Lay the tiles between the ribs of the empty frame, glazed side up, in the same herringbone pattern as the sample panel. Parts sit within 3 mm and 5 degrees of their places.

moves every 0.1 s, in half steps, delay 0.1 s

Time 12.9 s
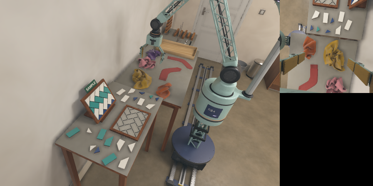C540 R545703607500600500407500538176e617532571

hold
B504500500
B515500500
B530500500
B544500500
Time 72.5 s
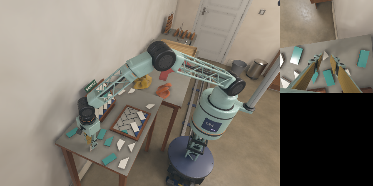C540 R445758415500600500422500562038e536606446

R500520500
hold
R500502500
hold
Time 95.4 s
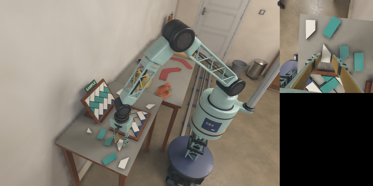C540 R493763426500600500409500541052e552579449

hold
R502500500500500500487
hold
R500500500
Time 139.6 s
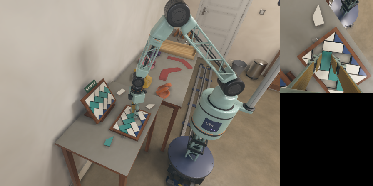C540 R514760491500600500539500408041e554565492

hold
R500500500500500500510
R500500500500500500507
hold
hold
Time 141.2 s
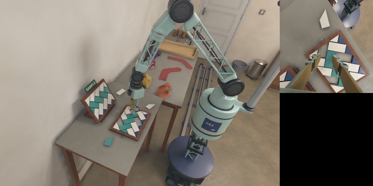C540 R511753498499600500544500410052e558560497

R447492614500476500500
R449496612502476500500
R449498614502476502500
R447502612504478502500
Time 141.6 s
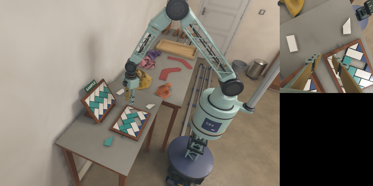C540 R501751521501600498559498419052e557563514

R447506614504478502500
R447510612504476502500
R449516612504476502500
R455522600504480504500
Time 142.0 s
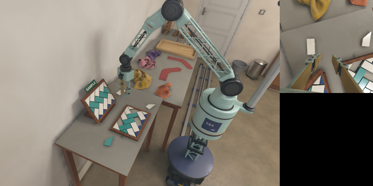C540 R490751544501600498571498430052e554570528

R461526584504484504500
R474526554504488504500
R484524530
hold
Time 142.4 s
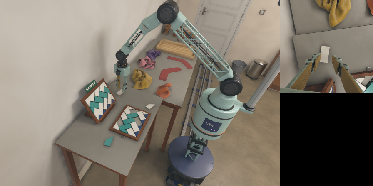C540 R482756562501600498580498440052e550579539

R498506502
hold
hold
R500514498
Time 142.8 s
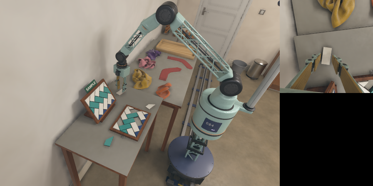C540 R481758563500600500580500440052e550580540

R502528498500498500500
R500530500
R500518500
R500506500
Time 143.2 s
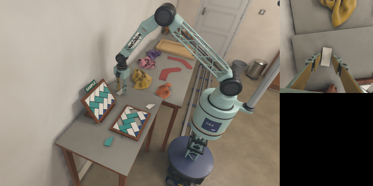C540 R481762563500600500581500441052e548583540

hold
hold
R500500500500500500486
hold
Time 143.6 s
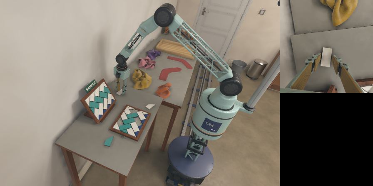C540 R481763563500600500580500441052e547583540

hold
hold
hold
hold
R500482500500500500495
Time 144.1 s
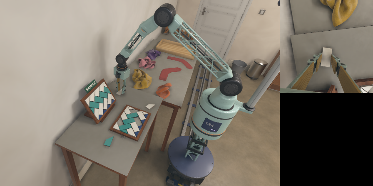C540 R481763563500600500581500441042e547583540

R502464496
R508454484500496500500
R516458466500488500500
R531464434500476498500
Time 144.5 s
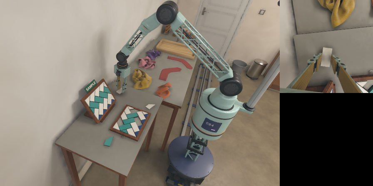C540 R482756561499600500582501442041e550579539

R545466404500468498500
R553476386500462498500
R555484382500460498500
R555488382498460496500
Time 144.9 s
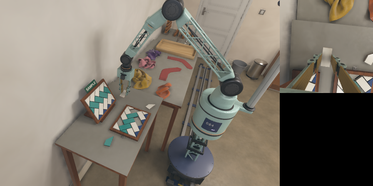C540 R491751541498600501593502463041e555568527

R555492382498460496500
R555496384496460496500
R557500382496460496500
R555502382496460496500
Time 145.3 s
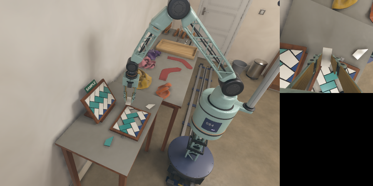C540 R503749517498600502600502491041e559561511

R557506382498460496500
R555510384498460496500
R555512386496460496500
R549518394496464498500
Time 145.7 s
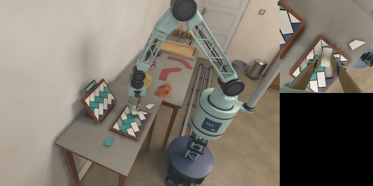C540 R514750493499600502598501520041e561557495

R541524410496470498500
R529526438496480498500
R516524468496488496500
R504516488
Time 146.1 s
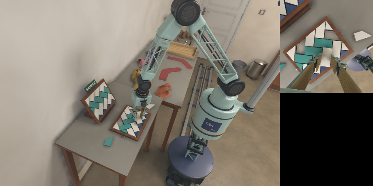C540 R522755476499600501592500538041e561558481

hold
R500500500
R500500502500500502500
hold
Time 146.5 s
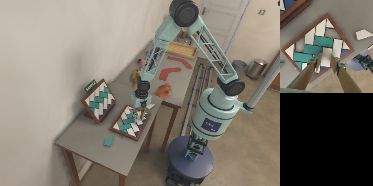C540 R522756475500600500592500539041e560560480

R500500500
hold
R500506500
R500512500
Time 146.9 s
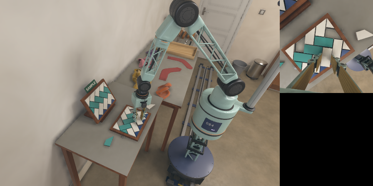C540 R522756475500600500592500539041e560560480

R500514500
R500510500
hold
R500502500
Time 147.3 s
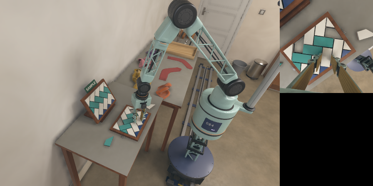C540 R522759475500600500592500539041e558562480

hold
hold
R500500500500500500510
R500500500500500500507
hold
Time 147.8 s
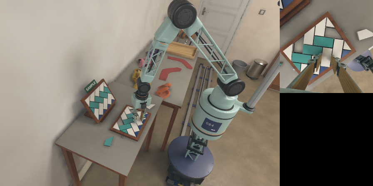C540 R522759475500600500592500539041e558562480

hold
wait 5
R500498500
R500486500
R498472498500500500503
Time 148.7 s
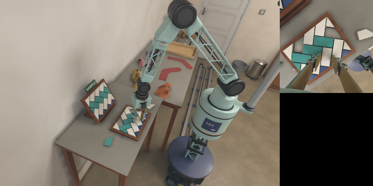C540 R522759475500600500592500539049e558562480

R486466486500506500500
R468470468500512500500
R439478441500520498500
R417484421500526500500
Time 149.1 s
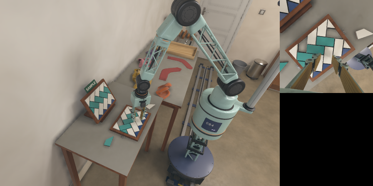C540 R520753473500600500594500535052e562558479

R405492409500530500500
R405496407500532500500
R405500407498532502500
R405506409498532504500
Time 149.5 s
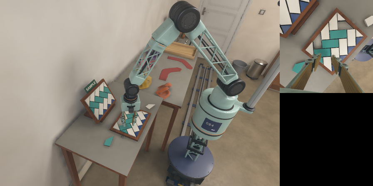C540 R502750455501600501599498516052e558564468

R405510409498532504500
R405514409498530504500
R413522417498528504500
R425528429496524506500
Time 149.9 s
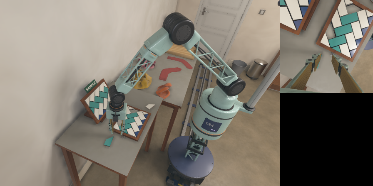C540 R483752436502600502600498493052e552575457

R450530452496516506500
R472526474496508506500
R490518492
hold
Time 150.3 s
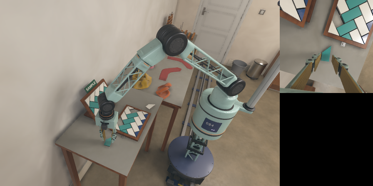C540 R471757425502600501598498480052e546586451

hold
hold
R500514500
R500528500500502500500
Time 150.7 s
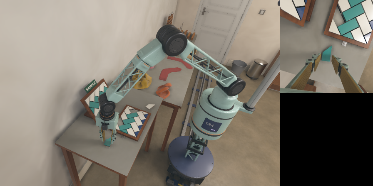C540 R471758425500600500598500480052e546586451

R500530500
R500520500
hold
hold
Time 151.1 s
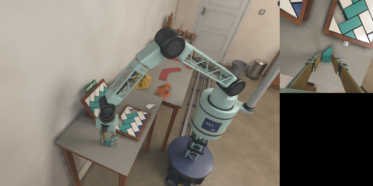C540 R471763425500600500598500479052e544589450

R500500500
R500500500500500500486
hold
hold
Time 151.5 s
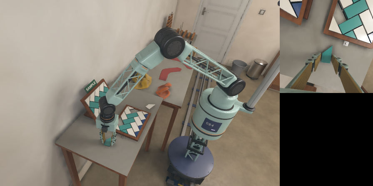C540 R471763425500600500598500479052e544589450

hold
hold
hold
R500482500500500500494
R502464502
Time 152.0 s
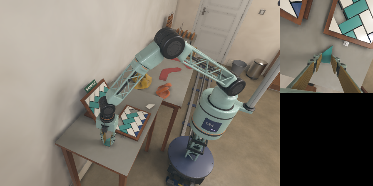C540 R471763425500600500598500479041e544589450

R508452516500506500500
R518458536500512500500
R537462570500524500500
R555466600500536498500
